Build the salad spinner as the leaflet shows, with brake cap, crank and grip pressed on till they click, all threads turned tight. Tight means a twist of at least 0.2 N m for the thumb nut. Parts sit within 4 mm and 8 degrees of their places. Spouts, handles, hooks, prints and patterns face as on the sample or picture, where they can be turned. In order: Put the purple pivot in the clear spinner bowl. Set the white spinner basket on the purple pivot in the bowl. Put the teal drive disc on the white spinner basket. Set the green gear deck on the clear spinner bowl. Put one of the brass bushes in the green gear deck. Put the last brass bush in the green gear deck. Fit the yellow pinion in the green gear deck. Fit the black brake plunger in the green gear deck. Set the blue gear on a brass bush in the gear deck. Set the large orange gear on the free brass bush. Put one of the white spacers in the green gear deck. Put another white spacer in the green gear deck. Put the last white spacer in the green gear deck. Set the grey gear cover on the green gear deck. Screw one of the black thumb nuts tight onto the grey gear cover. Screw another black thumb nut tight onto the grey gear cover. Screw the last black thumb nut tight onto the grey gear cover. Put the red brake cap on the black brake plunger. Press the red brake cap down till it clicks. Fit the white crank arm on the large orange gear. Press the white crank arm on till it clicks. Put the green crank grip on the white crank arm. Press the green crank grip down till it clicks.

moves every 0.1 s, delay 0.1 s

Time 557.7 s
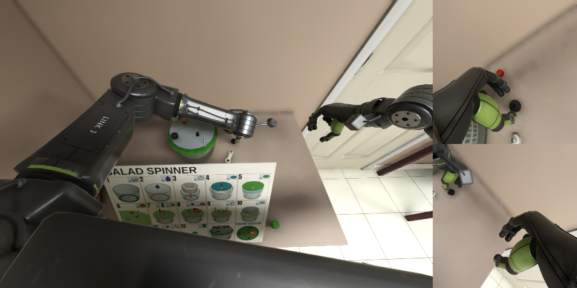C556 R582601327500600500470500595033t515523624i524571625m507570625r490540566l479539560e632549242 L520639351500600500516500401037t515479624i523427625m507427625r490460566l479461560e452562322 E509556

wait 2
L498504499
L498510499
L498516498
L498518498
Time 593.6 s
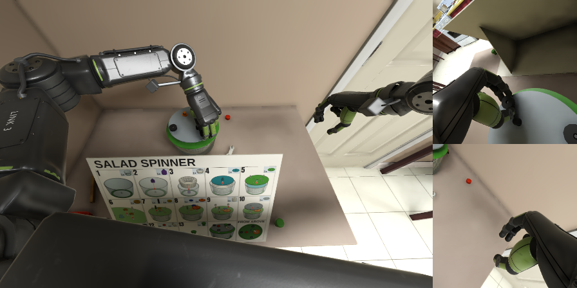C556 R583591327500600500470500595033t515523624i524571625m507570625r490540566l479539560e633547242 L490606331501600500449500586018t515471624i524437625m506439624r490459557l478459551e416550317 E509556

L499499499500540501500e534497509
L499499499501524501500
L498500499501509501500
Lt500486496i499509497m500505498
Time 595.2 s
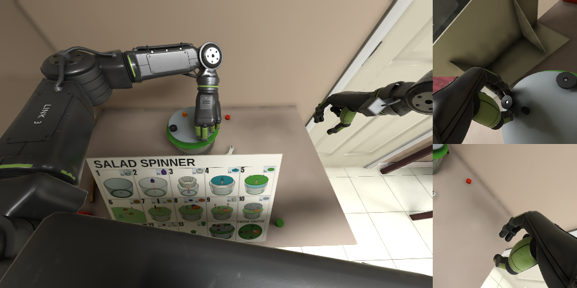C556 R583591327500600500470500595033t515523624i524571625m507570625r490540566l479539560e632547242 L489606331500600500504500600025t514475624i524434625m506435625r490457556l478458551e430549321 E509556

hold
Li500498500
L499499499500493499500
L499499500500479499500i500498500
L498500500500465500500i500499500e472501493
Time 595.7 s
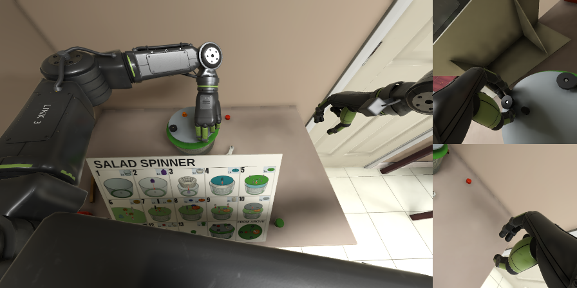C556 R583591327500600500470500595033t515523624i524571625m507570625r490540566l479539560e632547242 L489606331500600500500500600028t514476624i524432625m506433625r490457556l478458551e429550321 E509556

L498500499501455500500i500499500m500498500r500502503l501502502
L498499499501450499500t501500500r500503503l501502503e458498485
L499499499500447499500r500502503
L499499499500447499500m500499500r500500503e459492478
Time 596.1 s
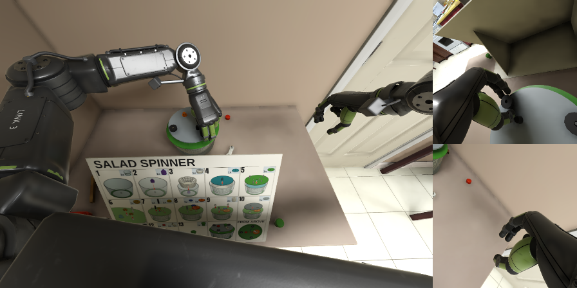C556 R583591327500600500470500595033t515523624i524571625m507570625r490540566l479539560e632547242 L489606331500600501442499581029t514476624i524431625m506432625r490459558l479460553e414550316 E509556

L499499500500447499500r500500502l500500503
L499499499500451499500r500500502e471486480
L500499499500458499500r500500502e481481485
L500499500501463499500
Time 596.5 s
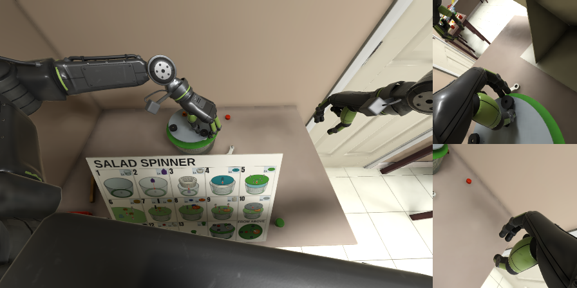C556 R583591327500600500470500595033t515523624i524571625m507570625r490540566l479539560e633547242 L490606331499600500402499518030t515476624i524431625m507430625r490460561l478460556e399545308 E509556

L499499500501466499500r500500502l500500501e495479492
L499499498500468499500e497487495
L500499498499468500500e498503499
L500499499500466500500t501501501l501501501e498519502
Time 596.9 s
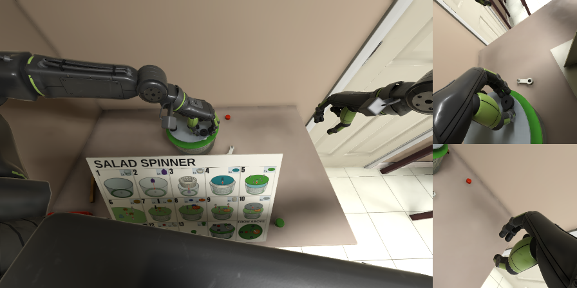C556 R583591327500600499470501595033t515523624i524571625m507570625r490540566l479539560e633547242 L489606331500600500405500467030t514475624i524431625m507431625r490460564l478460557e396537304 E509556

L499500500500461500500r500500501l501500501e502532506
Re500501502 L499499501501455499500l500500501e512535512
L500499501501455499500l500500501
L501499500501460499500
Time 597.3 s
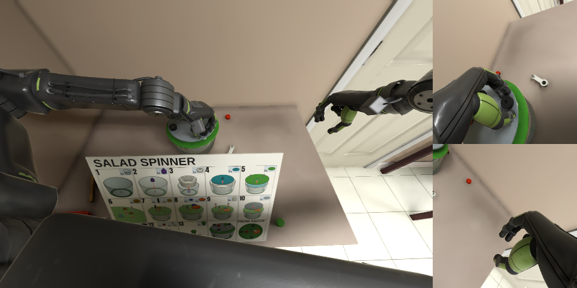C556 R583590327500600500470501595033t515523624i524571625m507570625r490540566l479539560e633547242 L489606331499600499438499422031t514476625i524430625m507431625r490460565l479460558e398548307 E509556

L500499499500474500500r500500501
L499499499500490500500
Lm500499500
L498499499l500500501
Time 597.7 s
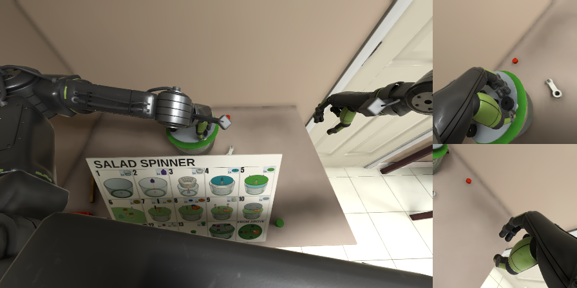C556 R583591327500600500470500595033t515523624i524571625m507570625r490540566l479539560e632548242 L489606331500600500472500404031t515477625i524430625m507431625r490460565l479461559e405551312 E509556

Lt500495499i500503500m500503500
L499499499t500494499i500504500
L498499498t500495500i500504500m500504500
Lt500501500i500504500m500504500
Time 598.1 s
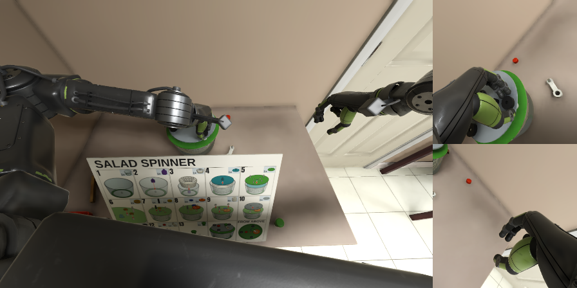C556 R583591327500600500470500595033t515523624i524571625m507570625r490540566l479539560e633548242 L489606331500600500472500404025t515473624i524433625m507433625r490460566l478461560e405551312 E509556

Li500504500m500504500
Lt500499500i500501500m499500500
Lt500490498i499503499m500502499r500500499l501500499
Lt501484496i499505498m500505498r500500497l501500497
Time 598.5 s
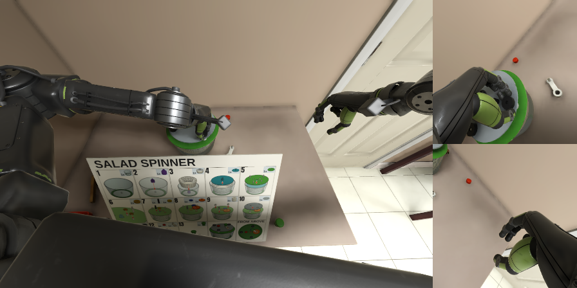C556 R583591327500600500470500595033t515523624i524571625m507570625r490540566l479539560e633548242 L489606331500600500472500404023t515474624i524436625m506436625r490460566l478461560e405551311 E509556

Lt501489497i499504498m500504498
L499499500500512500500t501489497i499506498m500505498r500500497l501500497
L499499500500527500500t501489497r500500497
L499499499500538500500t500488496i499507498m500505498r500500497l500500498
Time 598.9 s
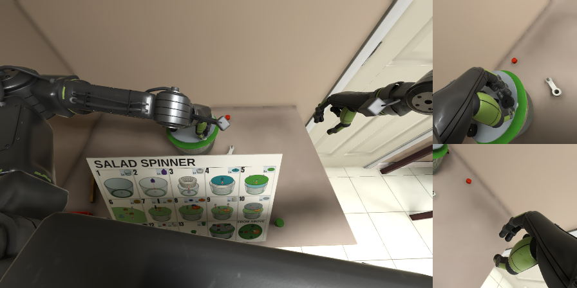C556 R583591327500600500470500595033t515523624i524571625m507570625r490540566l479539560e632548242 L489606331500600500466500406019t516470624i523436625m506436624r490460563l479461557e403551310 E509556

Re499500501 L499500498500545501500t500485496i499508498m499506498r500500497l500500498e479483484
L499500498500545500500t500484495m499507497l500500498e487469488
Re500496500 L499500499500540500500t500483495i499509497m500508497r500499497l500499498e496474494
L499499500500535500500l500499498
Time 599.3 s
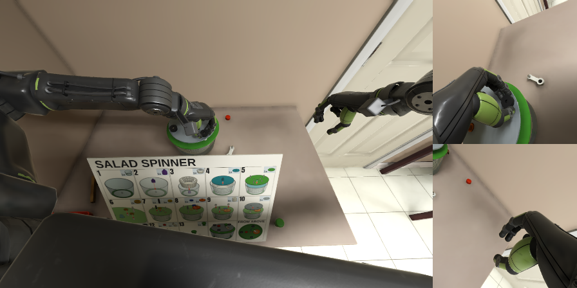C556 R583591327500600500470500595033t515523624i524571625m507570625r490540566l479539560e633548242 L489606331499600500418499443018t516469624i523436625m506436624r491460559l479461554e395544304 E509556

L500500500500535500500
L500500499500536500500r499499499l500499499e508504507
L499499499500537500500
L499500499500542500500
